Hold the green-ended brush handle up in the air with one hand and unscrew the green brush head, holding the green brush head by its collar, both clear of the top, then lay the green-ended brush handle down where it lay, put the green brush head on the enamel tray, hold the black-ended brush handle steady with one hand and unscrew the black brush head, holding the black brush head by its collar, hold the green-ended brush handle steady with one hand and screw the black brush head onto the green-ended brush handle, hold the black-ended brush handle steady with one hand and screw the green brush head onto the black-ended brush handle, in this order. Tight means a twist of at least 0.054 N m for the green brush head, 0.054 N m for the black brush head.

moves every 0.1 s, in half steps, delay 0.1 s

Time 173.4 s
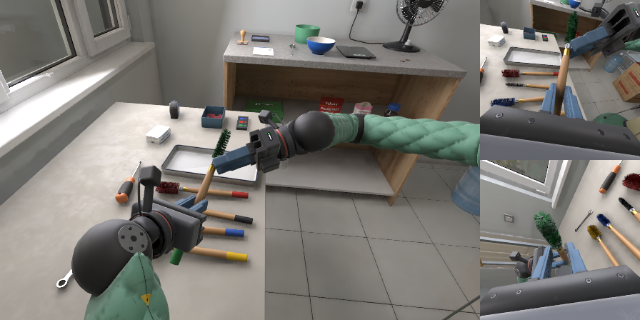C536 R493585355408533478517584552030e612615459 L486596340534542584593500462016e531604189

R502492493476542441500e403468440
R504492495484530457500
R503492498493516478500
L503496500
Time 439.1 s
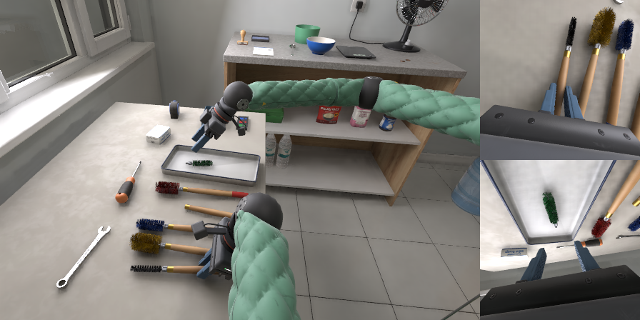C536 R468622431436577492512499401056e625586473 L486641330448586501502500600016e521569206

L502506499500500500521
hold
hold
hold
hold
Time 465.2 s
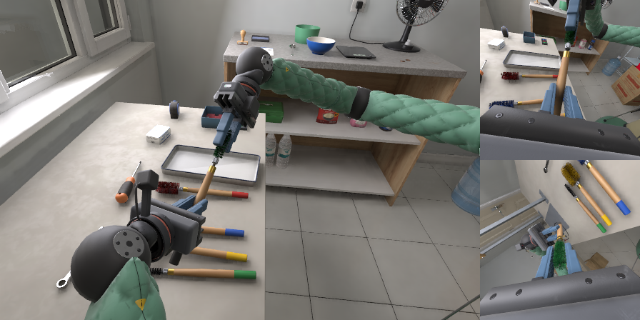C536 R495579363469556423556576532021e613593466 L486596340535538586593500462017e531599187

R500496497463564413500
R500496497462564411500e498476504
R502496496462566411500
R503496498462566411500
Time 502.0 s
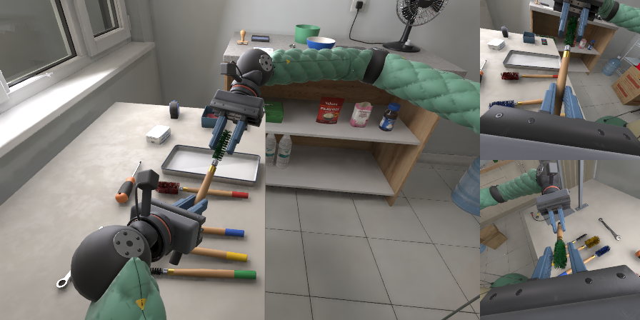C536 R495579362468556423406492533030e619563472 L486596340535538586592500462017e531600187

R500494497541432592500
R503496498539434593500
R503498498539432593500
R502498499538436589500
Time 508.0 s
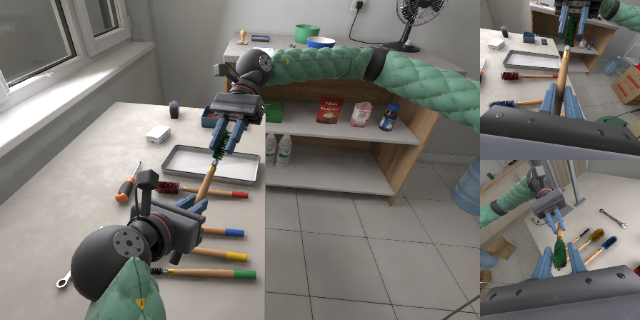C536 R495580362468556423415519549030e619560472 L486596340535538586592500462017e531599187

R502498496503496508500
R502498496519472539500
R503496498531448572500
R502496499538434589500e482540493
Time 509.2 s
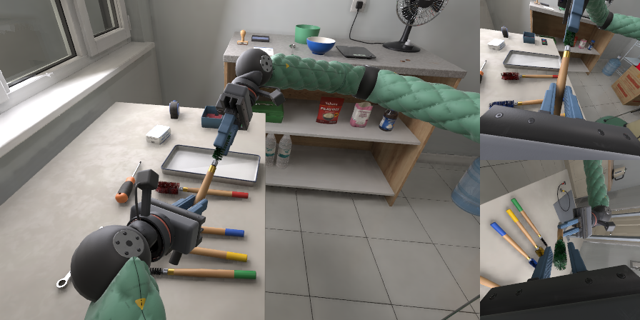C536 R495580362468556423492418443030e616576470 L486596340535538586592500462017e531599187

R502496496537436587500e483536487
R502496496538436589500
R502496499538436589500
R500496497538436589500
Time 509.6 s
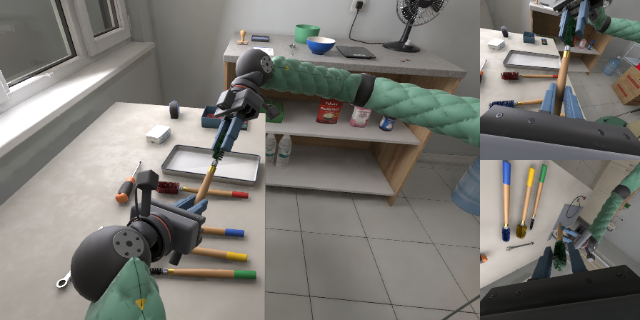C536 R495580362468556423564453439030e615582469 L486596340535538586592500462017e531599187

R500498497538436589500e485534486
R502498496537436587500
R503496498538434589500
R503496498538434589500e484530485
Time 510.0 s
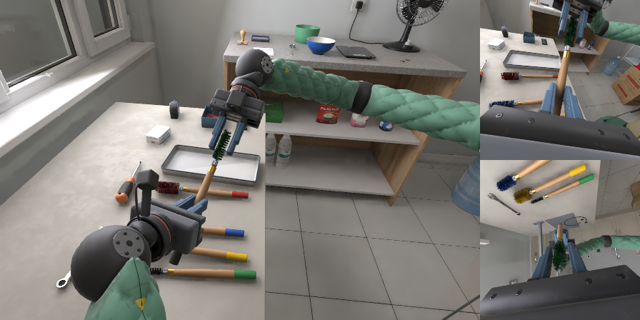C536 R495580362468556423595519474030e614588467 L486596340535538586592500462017e531599187

R502496499538436589500
R500496497538436589500
R502498496539434590500
R502498496538434591500
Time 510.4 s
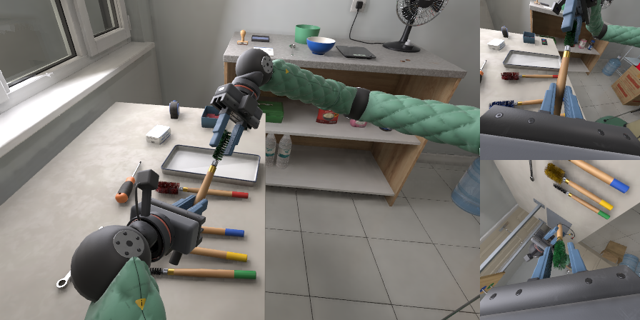C536 R495580362468556423563573527030e613594466 L486596340535538586592500462017e531599187

R500498497538436589500e487528485
R502496499538436589500
R502494499537436587500
R502498496536440583486
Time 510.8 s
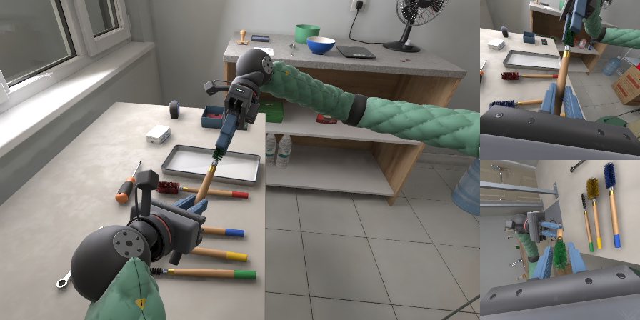C536 R495580362468556423489578561030e611599464 L486596340535538586592500462017e531599187

R502496496524462552500
hold
R502496499
R502498499500500500500
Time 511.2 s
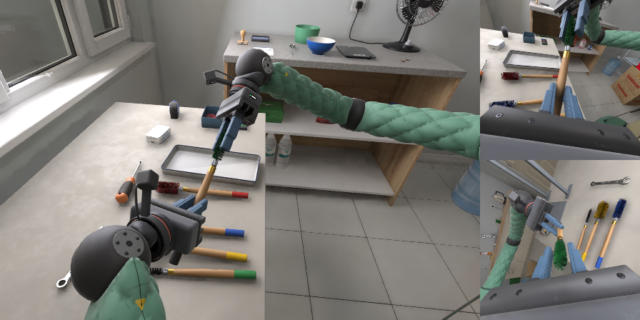C536 R495580362468556423453561564030e610602462 L486596340535538586592500462017e531599187

hold
hold
hold
R502496496500500500493
R502496496500500500504
hold
R502496499
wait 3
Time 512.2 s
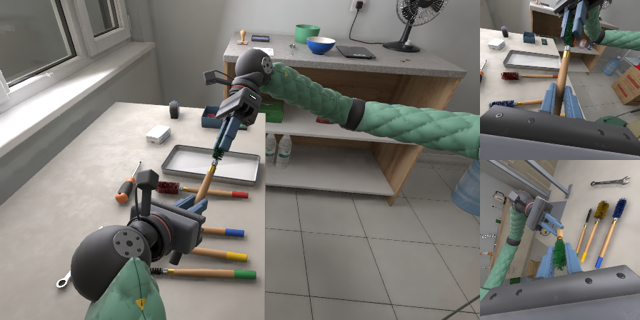C536 R495580362468556423453561564020e610602462 L486596340535538586593500462017e531599187

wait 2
R502496496485526466500
R502496496471552430500e498482504
R502496499463564413500
R502496499462564411500
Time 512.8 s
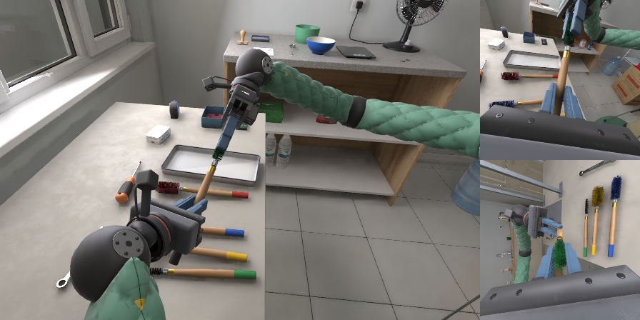C536 R495580362468556423490578561020e611600463 L486596340535537586592500462017e531599187

R502498499462564411500
R500496497463564413500
R503496498462566411500e499476506
R503496498462566411500
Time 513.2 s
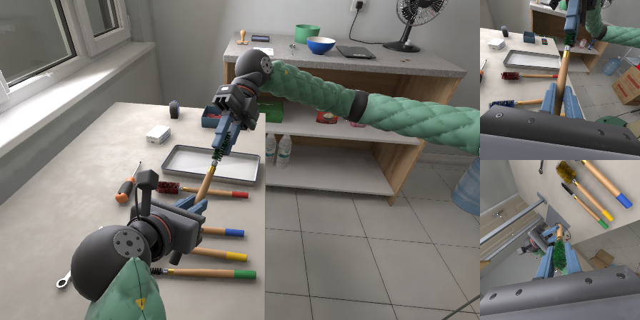C536 R495580362469556423564573526020e612596465 L486596340535538586593500462017e531599187

R503496498463564413500
R500496497463564413500
R500498497462564411500
R502498499462564411500e498474504
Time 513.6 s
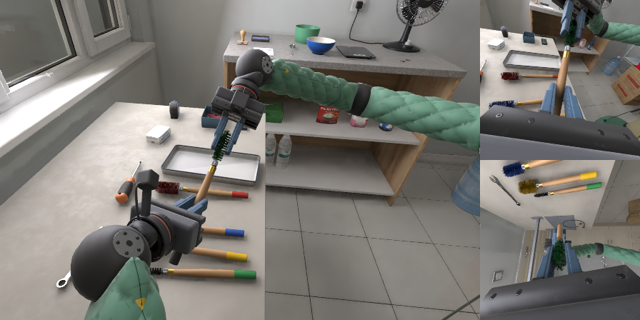C536 R495580362468555423595519475020e614590467 L486596340535538586592500462017e531599187

R503496498463564410500
R503496498465564412500
R502496496463564413500
R502498499463564413500
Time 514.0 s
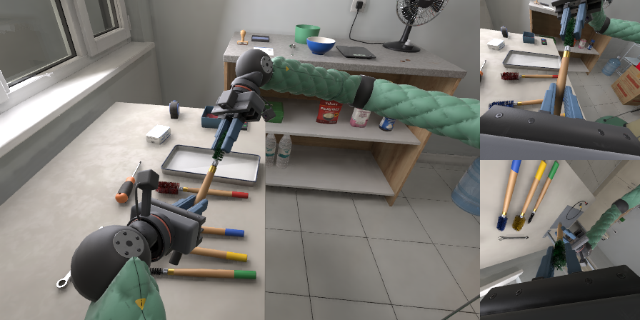C536 R495580362468555423564453439020e615584469 L486596340536538586592500462017e531599187

R502496499463564410500
R503496498463564410500e496470501
R502496496463564413500
R502496496463564413500
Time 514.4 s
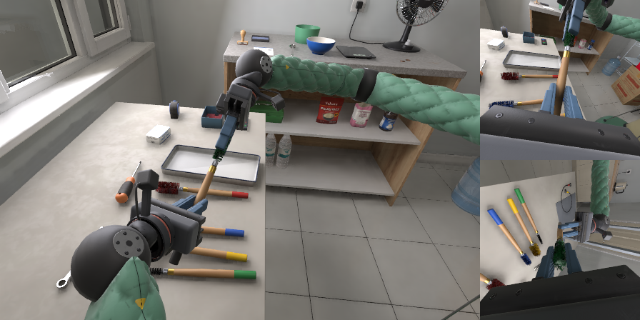C536 R495580362468555423492418444020e616578470 L486596340536538586592500462017e531599187

R503498498461564410500
R502496499461566410500
R502496499461568407500e494466499 Le497506512
R502496496462566409500
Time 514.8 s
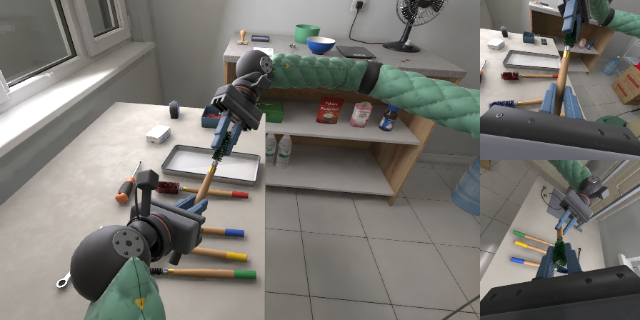C536 R495580362468555423424437486020e617571471 L486596340536538586592500462017e531599187

R502496496461568407500
R502496496461568407500
R502496499462564411510
R502496499477540445500
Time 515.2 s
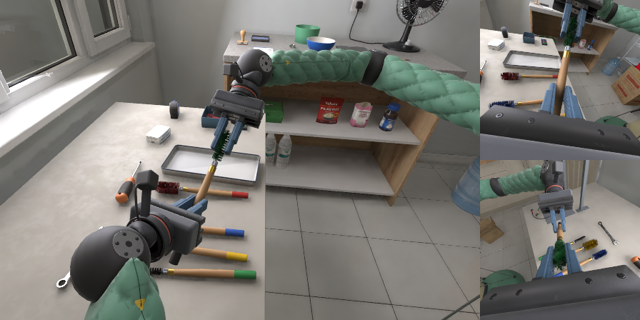C536 R495580362468556423408501539020e618563472 L486596340536537586592500462017e531599187

hold
hold
R502498496503496508500
R502498496516472538500
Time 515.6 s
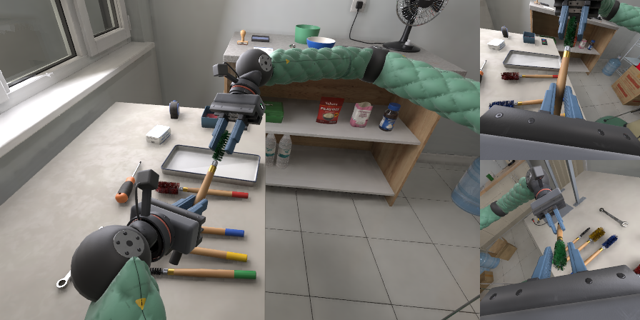C536 R495580362468556424415519549030e619561472 L486596340535538586592500462017e531599187

R503496498531448572500e485530493
R502498499539434590500
R500496497542432594500
R500496497541434592500
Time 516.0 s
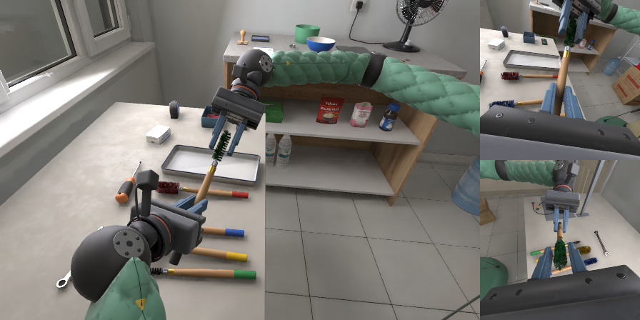C536 R495580362468556423407465513030e618565472 L486596340535538586592500462017e531599187

R502496496539434593500
R503498498539432593500
R503498498539434590500
R502496499538436589500e484534489
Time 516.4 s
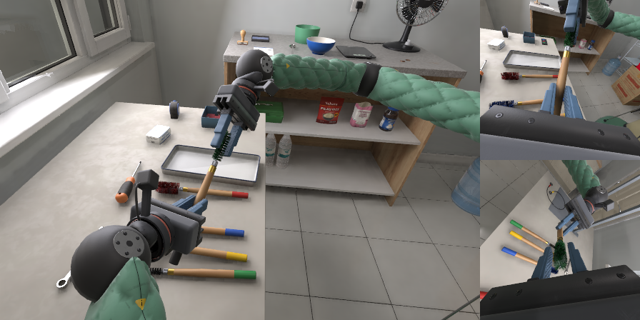C536 R495580362468556423455420461030e617573471 L486596340535538586592500462016e531599187

R500496497537436587500
R500496497537436587500
R502498496537436587500
R502498496537438587500
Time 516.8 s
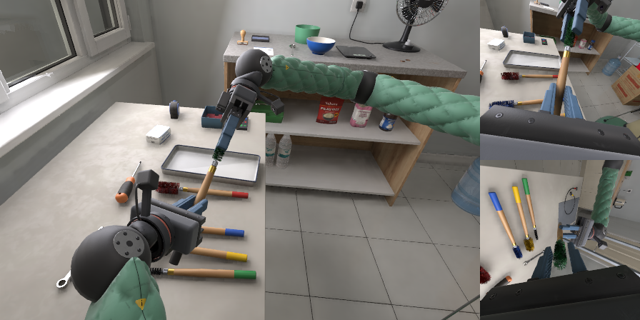C536 R495580362468556423531429436030e616580470 L486596340535538586592500462016e531599187

R503498498538436589500e486532488
R502496499538436589500
R500496497538436589500
R502498496538436589500
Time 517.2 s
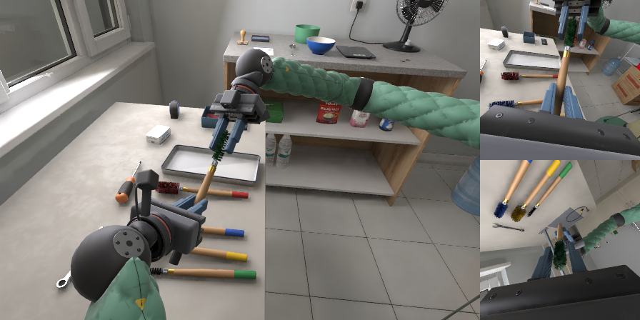C536 R495580362468556423587486453030e615586468 L486596340535538586592500462016e531599187

R502498496537436587500
R503496498538434589500e485528486
R502496499538436589500
R502496499538436589500
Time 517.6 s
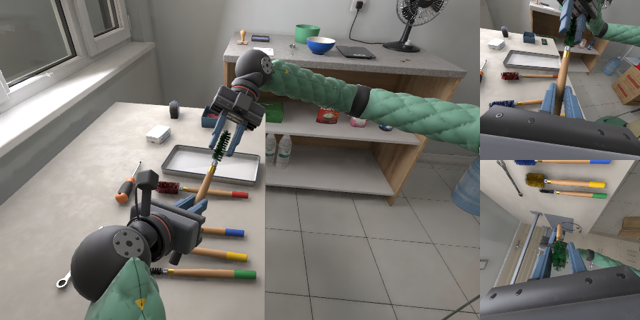C536 R495580362468556423587550501030e613592466 L486596340535538586592500462016e531599187

R502498496539434590500
R500496497538436589500
R500498497537436587500e485528483
R502496499538436589500
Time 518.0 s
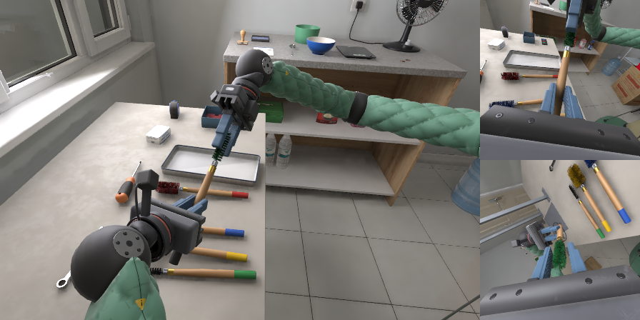C536 R495580362468556423529583548030e612597464 L486596340535538586592500462016e531599187

R502496496538436589500
R502496496536440583482
R502496496524462552500
hold
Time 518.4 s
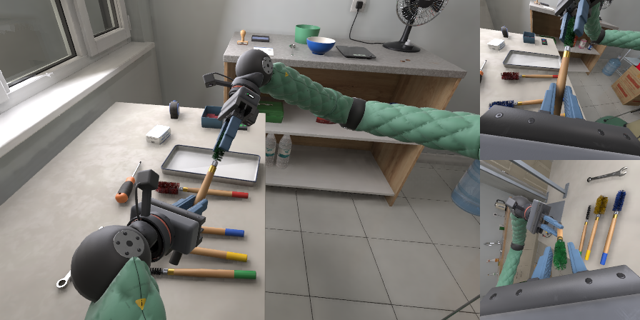C536 R495580362468556423457563564030e611602462 L486596340535538586592500462016e531599187

R502496499
R502498499500500500500
hold
hold
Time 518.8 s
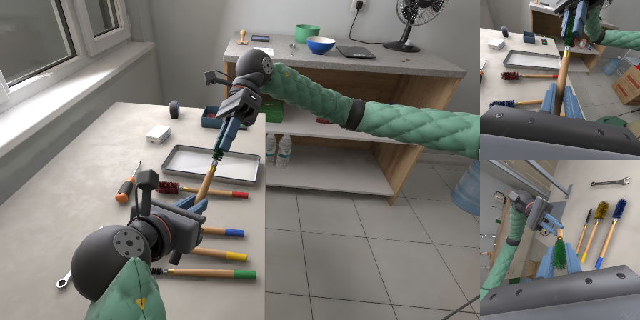C536 R495580362468556423452561564020e610603462 L486596340535538586593500462017e531599187

hold
R500496497494512485500
R502496499487526465500
R502496499477540445500e497486502
R503496498471552430500
